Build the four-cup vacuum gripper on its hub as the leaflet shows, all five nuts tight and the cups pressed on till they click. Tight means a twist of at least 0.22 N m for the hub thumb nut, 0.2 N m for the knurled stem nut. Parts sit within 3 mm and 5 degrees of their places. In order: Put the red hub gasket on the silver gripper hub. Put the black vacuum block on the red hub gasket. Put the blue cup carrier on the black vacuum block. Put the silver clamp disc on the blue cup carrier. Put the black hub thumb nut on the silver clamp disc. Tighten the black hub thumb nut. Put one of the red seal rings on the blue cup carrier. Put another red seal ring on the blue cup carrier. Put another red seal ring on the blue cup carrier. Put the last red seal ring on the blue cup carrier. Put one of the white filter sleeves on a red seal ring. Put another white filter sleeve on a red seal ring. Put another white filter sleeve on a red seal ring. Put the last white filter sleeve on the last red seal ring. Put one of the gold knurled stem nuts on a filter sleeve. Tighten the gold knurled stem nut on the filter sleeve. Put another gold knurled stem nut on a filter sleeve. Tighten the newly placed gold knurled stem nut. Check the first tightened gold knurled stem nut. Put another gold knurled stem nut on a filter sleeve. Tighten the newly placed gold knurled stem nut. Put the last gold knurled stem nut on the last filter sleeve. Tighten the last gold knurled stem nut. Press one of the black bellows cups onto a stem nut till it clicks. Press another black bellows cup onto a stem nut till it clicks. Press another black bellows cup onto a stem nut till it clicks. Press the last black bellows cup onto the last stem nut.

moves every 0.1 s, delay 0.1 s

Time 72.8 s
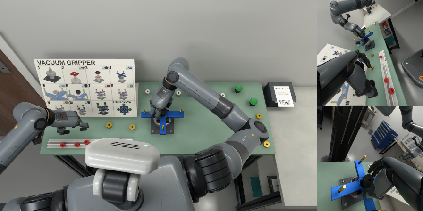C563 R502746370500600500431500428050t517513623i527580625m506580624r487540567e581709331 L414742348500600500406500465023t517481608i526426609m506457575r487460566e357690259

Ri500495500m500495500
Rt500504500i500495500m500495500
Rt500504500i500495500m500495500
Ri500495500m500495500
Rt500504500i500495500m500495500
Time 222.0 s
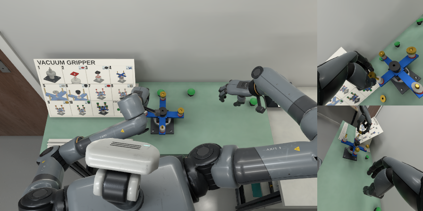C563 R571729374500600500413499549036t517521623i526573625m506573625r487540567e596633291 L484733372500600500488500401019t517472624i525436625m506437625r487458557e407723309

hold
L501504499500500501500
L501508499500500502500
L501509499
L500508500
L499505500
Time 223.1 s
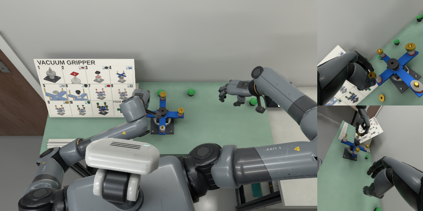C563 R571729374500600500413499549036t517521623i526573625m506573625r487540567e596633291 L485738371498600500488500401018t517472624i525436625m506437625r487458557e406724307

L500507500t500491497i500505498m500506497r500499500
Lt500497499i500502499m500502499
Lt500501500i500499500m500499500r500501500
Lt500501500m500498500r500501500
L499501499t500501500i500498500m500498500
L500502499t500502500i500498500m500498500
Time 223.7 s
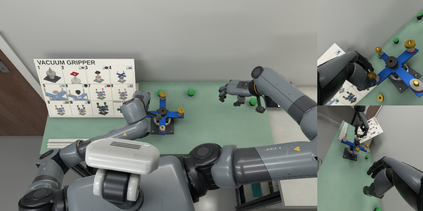C563 R571729373500600500413499549036t517521623i526573625m506573625r487540567e596633291 L485741372498600500488500401022t517473624i525434625m506436625r487458557e406725307

Lt500505500i501494500m500493500r500500502
L501501500500500499500t500509500i501490500m500490500r500501505
L501501500500500498500t500507500i501492500r500501505
Lt500504500i500496500r500501506
Lr500500505
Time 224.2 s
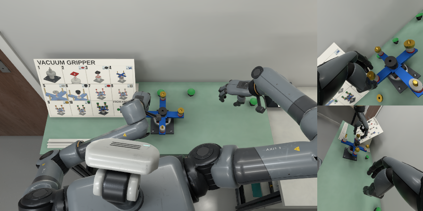C563 R571729374500600500413499549036t517521623i526573625m506573625r487540567e596633291 L485742371500600500488500401040t517481624i526425625m506425625r487459562e406725306

Lr500500504
hold
L498500498
L483500488
L471500479
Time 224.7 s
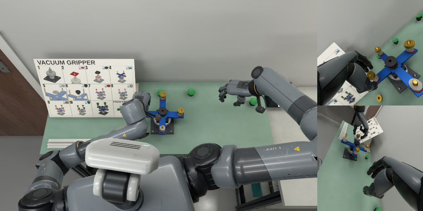C563 R571729374500600500413499549036t517521623i526573625m506573625r487540567e596633291 L484742371500600500488500401041t517482624i526425625m506425625r487460566e403726304

L486499486
L509500496i499509499
L524500500i499511499
L530500496i499512499
L529499489i499514498e517499509
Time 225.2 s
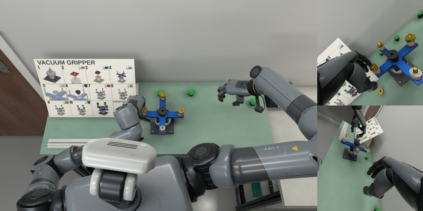C563 R570729374500600500413500549036t517521623i526573625m506573625r487540567e596633291 L483742367500600500489500401044t517482624i527418625m506424625r487460566e405727303

R502499497 L526499489i499512498m500504499e515499508
L517500511i500502500m500511498e514495512
R498498499 L502500535i500496501m500511498e509491515
L477500534i501494501m500503500e489493505
L458501516m500499501e470498489
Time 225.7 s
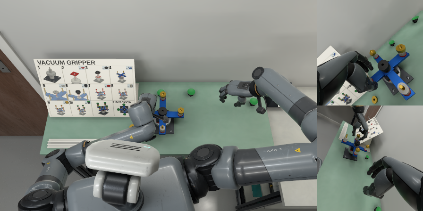C563 R571729373500600501413499550036t517521623i526573625m506573625r487540567e596633290 L490742374500600500488500401038t517482624i526428624m506427624r487460566e409724309

L461500484
L475499464t497494499m500498500
L499499472
L518500493t500499500
R503502501 L528501502
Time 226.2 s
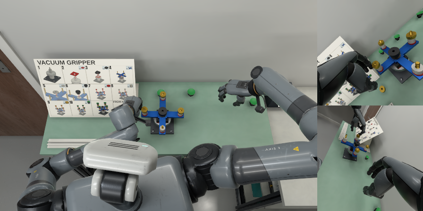C563 R570728373500600500413500549036t517521623i526573625m506573625r487540567e596632291 L477742366500600501489501401040t517481623i526425625m506425625r487460566e401726301

L533501498
R504501499 L532500489i499507500
L526498488i499507500
L516499510i500502500m500509499
R498499499 L502500535m500510498e504485521
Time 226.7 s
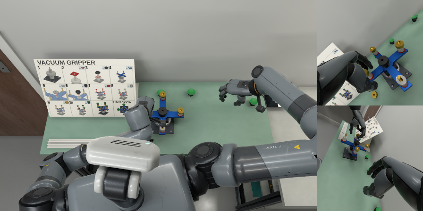C563 R572729373499600500413499550036t517521623i526573625m506573625r487540567e596632290 L491742365500600500488500401042t517481624i526426625m506421625r487460566e411726306

R498500502 L478501535i500499500m500503500e483485512
L458501517m500499500e467494492
L460499484m500498500e465502479
L475499463t496493499m500499500e471503479
R498499499 L499500472500500500500t499498500e491502493
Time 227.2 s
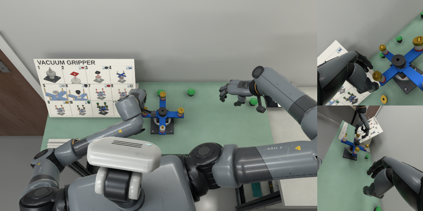C563 R571729374499600500413499550036t517521623i526573625m506573625r487540567e596633290 L477742371500600500488500401041t517483624i526425625m506425624r487460566e397724302

L517500494e511500507
R503502501 L528500502e520500513
L533500498
R504500498 L533500489i499507499
L527499488i499507499
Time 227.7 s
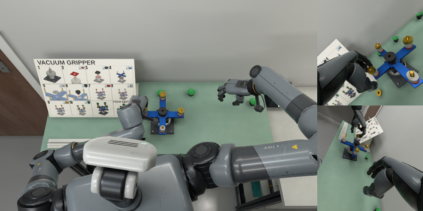C563 R571729374500600500413500549036t517521623i526573625m506573625r487540567e596633291 L485742367500600500490500401044t516481624i526422625m506420625r487460566e405724307

L517499509i500502500m500509499
L502500535m500509498
R498501502 L477501535i500499500m500503499
L458501516m500499500e468496489
R498500501 L461500484
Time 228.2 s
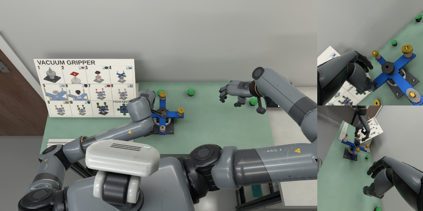C563 R572729373499600500413499550036t517521623i526573625m506573625r487540567e596633290 L486742375500600499488499401043t520486624i526426625m506426624r487460566e403722308

L475499464t497494499
L499499472
L518500493
R503501501 L528501502
L533501497
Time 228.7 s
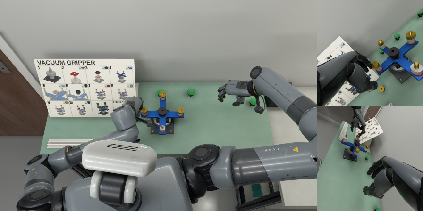C563 R570729374500600500413500549036t517521623i526573625m506573625r487540567e596633291 L479742367500600500490500400041t517481623i526421625m506425624r487460566e401724304

R504500498 L532500489i499507500
L526498488i499507500
L516499510i500502500m500509499
R498499499 L502500535t500501500m500510498e507489516
L478500535i500499500m500503499e487490506
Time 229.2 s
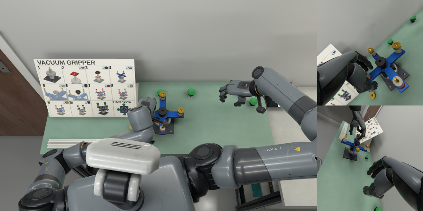C563 R571729373500600501413499550036t517521623i526573625m506573625r487540567e596632290 L491742369500600500488500401039t517481623i526426625m506424625r487460566e409723310

L458501516m500499500e469497489
R499500501 L460500484
L475499464t496493500
L500499472t499497500
L518500493t500499500
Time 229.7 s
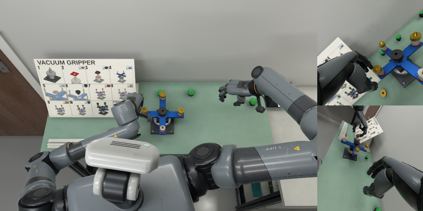C563 R570729373500600500413500549036t517521623i526573625m506573625r487540567e596633291 L476742366501600500488500401040t516482624i526425625m506425624r487460566e397724301

R503502501 L528501502
L534500497
R505501498 L533500488
L527498488i499507499m500502500
L517499510i500502500m500509499e514494513
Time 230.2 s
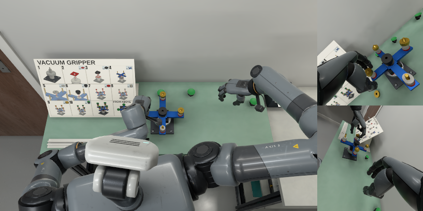C563 R572729374499600500413500549036t517521623i526573625m506573625r487540567e596633290 L489743366500600500489500401044t517481623i526424625m506417626r487460566e407725307

R497498499 L502500535m500510498e507489516
L477501535i500499500m500502499e488492504
R499501503 L459501520e471497490
R499500501 L467500506
L482500503t495492499
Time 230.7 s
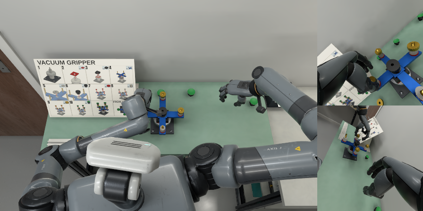C563 R572729373499600500413499550036t517521623i526573625m506573625r487540567e596633290 L481743376500600499488499401045t519487624i526425624m506426624r487460566e401722307

Lm500499501
Lt500499500
R502501500 L503500500
hold
L501499499
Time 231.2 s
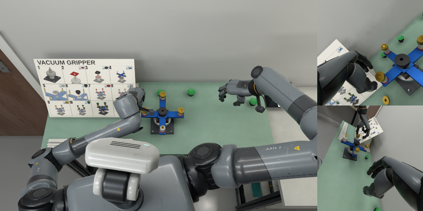C563 R571729374499600500413499549036t517521623i526573625m506573625r487540567e596632291 L479743377500600500488500401040t517481623i526425624m506424625r487460566e401722307

L501499499
hold
hold
L503500492
L505500485
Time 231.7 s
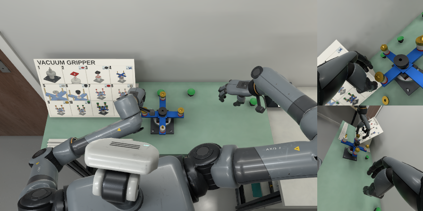C563 R571729374500600500413499549036t517521623i526573625m506573625r487540567e596632291 L480742376500600500488500401040t517481623i526425624m506424625r487460566e401722307

L511500486
L517499491t500498500i500502500m500504499
L513499497t500495500i500504500m500506499
Li500504500
Lt500496500i500504500m500504500
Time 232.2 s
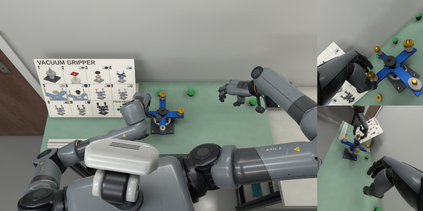C563 R571729374500600500413499549036t517521623i526573625m506573625r487540567e596632291 L486742371500600500488500401034t517479623i526427624m506429624r487460566e405723307

L498501500t500496500i500504500m500504500
Li500504500m500504500
Lt500496500i500504500m500504500
Lt500496500i500504500m500504500
L501500500500502500500t500496500i500504500m500504500
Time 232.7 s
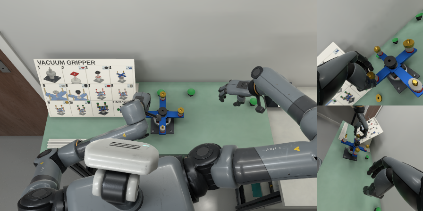C563 R571729373500600500413499549036t517521623i526573625m506573625r487540567e596632291 L485742371500600500488500401023t517473624i525433624m506434624r487460566e405723307

L500500500500515500500t500501500i500504500m500499500
L499500499500530500500i500504500
L499499499500536499500i500504500
L499499499500537499500t500499500i500501500e474482504
L499499499500537499500t501486497i500505498m500506498r500500499
